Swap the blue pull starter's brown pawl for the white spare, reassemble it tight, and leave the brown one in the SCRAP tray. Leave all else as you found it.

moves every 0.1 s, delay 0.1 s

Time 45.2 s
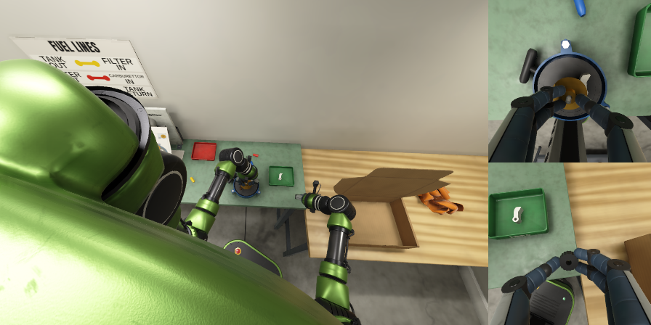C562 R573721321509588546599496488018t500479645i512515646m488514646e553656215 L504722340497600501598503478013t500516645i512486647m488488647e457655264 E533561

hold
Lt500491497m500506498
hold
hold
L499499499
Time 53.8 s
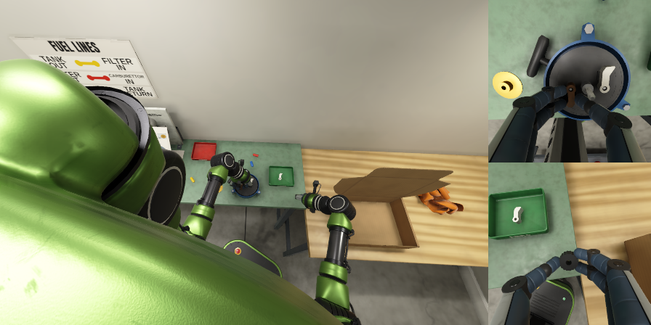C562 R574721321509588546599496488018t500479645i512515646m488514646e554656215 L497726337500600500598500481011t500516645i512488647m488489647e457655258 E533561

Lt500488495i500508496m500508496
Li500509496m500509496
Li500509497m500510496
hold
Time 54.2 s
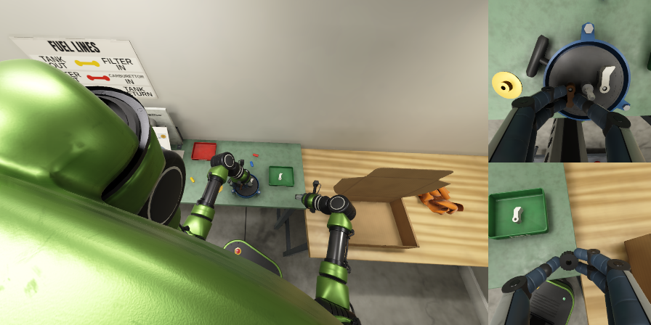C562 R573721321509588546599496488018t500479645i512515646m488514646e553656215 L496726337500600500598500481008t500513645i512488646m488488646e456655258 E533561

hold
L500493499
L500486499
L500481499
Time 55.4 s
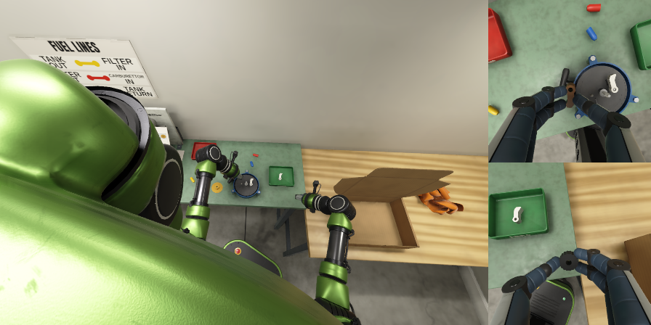C562 R573721321509588546599496488018t500479645i512515646m488514646e554656215 L486713348508596526588506453008t500513644i512488646m488488646e459654255 E533561

L464498534513534516500
L465498535509535519500
L465499535506535521500
L465499534504534522500
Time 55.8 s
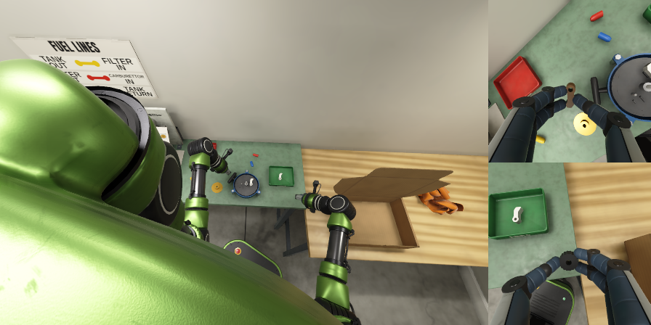C562 R574721321509588546599496488018t500479645i512515646m488514646e554656215 L474712360507591541563528427008t500513644i512488646m488488646e461655263 E533561

L465499534503534522500
L464499534503534522500
L464500536502534522500
L463503537498534522500
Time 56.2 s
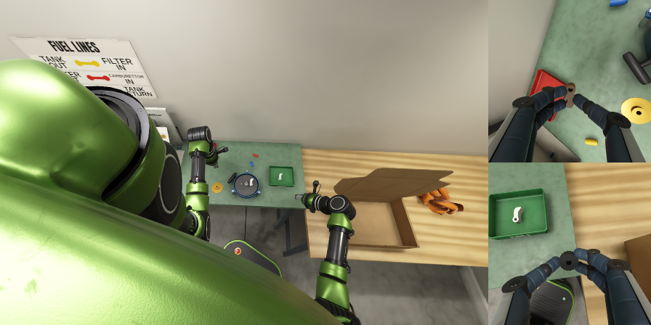C562 R573720321509588546599496488018t500479645i512515646m488514646e554656214 L463712371502590544523542412008t500513644i512488646m488488646e460656276 E533561

L462506539495534522500
L460512541493535521500
L460520541492534519500
L467529533494528515500
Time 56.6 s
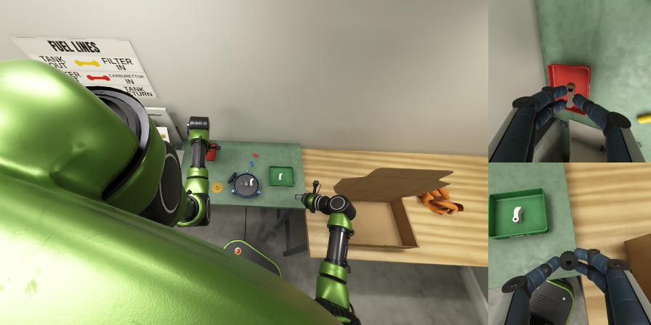C562 R573721321509588546599496488018t500479645i512515646m488514646e553656214 L449715386497592540472538412008t500513644i512488646m488488646e459653295 E533561

L478534521496521511500
L488526510498513507500
L496515503
hold
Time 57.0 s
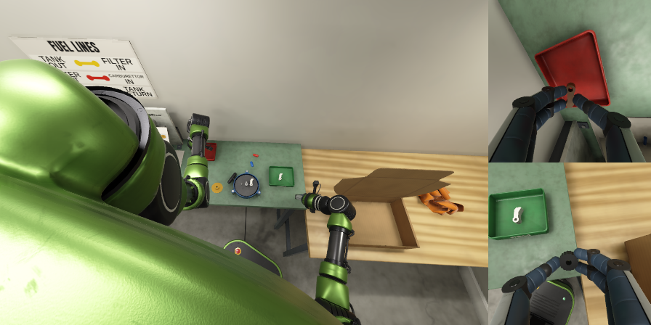C562 R573720321510588546599496488018t500479645i512515646m488514646e554656214 L441725393495593536448529419008t500513644i512488646m488488646e459651302 E533561

hold
hold
L500499499
L504503500501500500500
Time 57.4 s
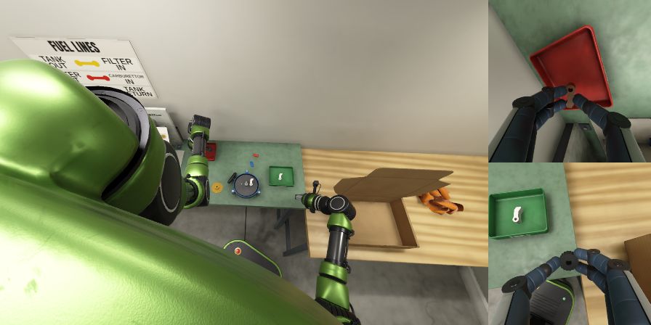C562 R573720321510588546599496488018t500479645i512515646m488514646e553656214 L441725393494593536447528420008t500513644i512488646m488488646e459651303 E533561

L511510501
L514517501
L511520500
L506517499
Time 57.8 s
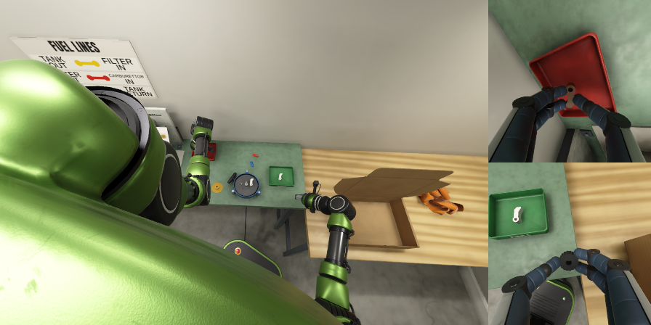C562 R573720321510588546599496488018t500479645i512515646m488514646e554656214 L444729394494593537447529420008t500513644i512488646m488488646e459651303 E533561

L502510499t500491497i500510496
hold
hold
hold
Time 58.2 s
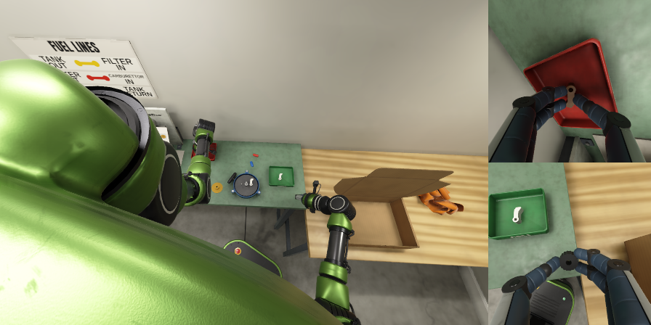C562 R573720321510588546599496488018t500479645i512515646m488514646e553656214 L445733394494593537447529420008t500514645i512489646m488489646e460650305 E533561

Lt500492497i500507497m500508497
Lt500497499i500502499m500503499
Lt500501500i500499500m500499500
L500499499t500502500i500498500m500498500
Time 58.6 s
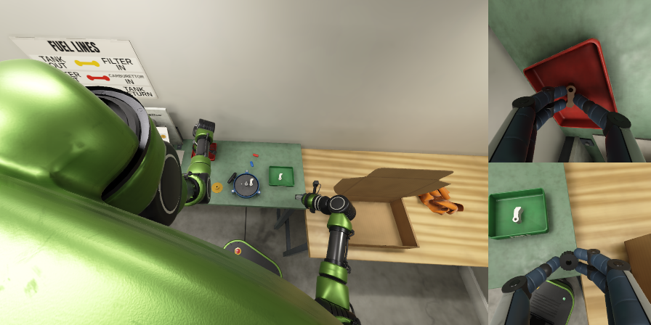C562 R573721321510588546599496488018t500479645i512515646m488514646e553656214 L445733394494593537447529420009t500514645i512488646m488488647e460650305 E533561

L500495498t500504500i500497500m500497500
L500491498t500505500i500496500m500496500
L500487499t500506500i500494500m500494500
L501482499t500503500
